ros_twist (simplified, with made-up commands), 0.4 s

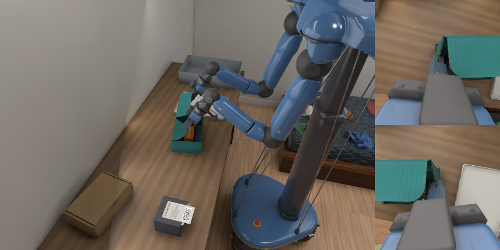R 564 -118 179, 51 12 -85, 27 -96 3, 2. L 543 121 180, 53 -1 -85, -8 -100 -4, 2. Base. Camera 354 1120 1004, 14 -77 -63, -98 -18 1

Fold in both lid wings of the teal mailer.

right_twist: {linear: {x: -0.076, y: 0.028, z: -0.074}, angular: {x: 0.28, y: -0.80, z: -0.65}}
right_gripper: {position: 0.000}
left_twist: {linear: {x: -0.070, y: -0.042, z: -0.073}, angular: {x: -0.12, y: -0.83, z: 0.66}}
left_gripper: {position: 0.000}
cmd_vel: {linear: {x: 0.000, y: 0.000}, angular: {z: 0.000}}
